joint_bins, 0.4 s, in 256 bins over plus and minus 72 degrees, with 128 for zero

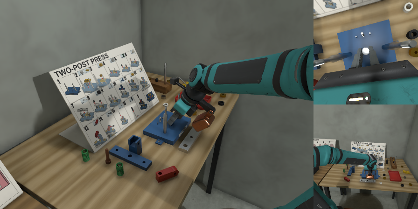R joints 56 -21 136 26 46 125, 353 -316 46, 46 -13 -88, -28 -96 0, 20. Camera 245 383 530, 20 -84 -51, -97 -24 1

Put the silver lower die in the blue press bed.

128 129 129 128 127 127 0
